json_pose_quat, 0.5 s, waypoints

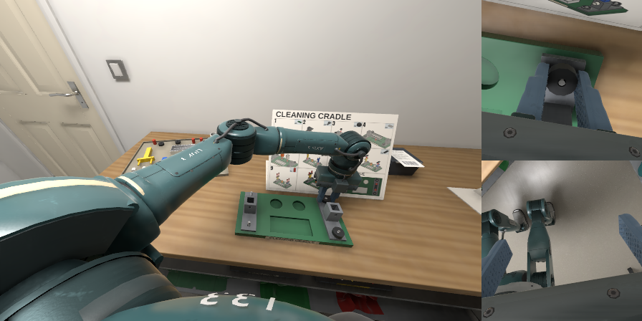R 329 -319 322, 0 0 -100, 0 -100 0, 110. L 553 4 42, 0 0 -100, 41 -91 0, 27. Base. Head 34 37. Camera 102 48 469, 66 44 -60, 55 -83 0
{"right": {"position": [0.329, -0.319, 0.322], "rotation": [0.000, 1.000, 0.000, 0.000], "gripper": 0.110}, "left": {"position": [0.553, 0.004, 0.042], "rotation": [0.001, 0.978, 0.207, -0.001], "gripper": 0.027}, "base": [0.000, 0.000, 0.000], "head": [0.585, 0.648]}

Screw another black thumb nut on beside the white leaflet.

{"left": {"rotation": [0.001, 0.989, 0.148, -0.001], "gripper": 0.041}, "head": [0.583, 0.648]}
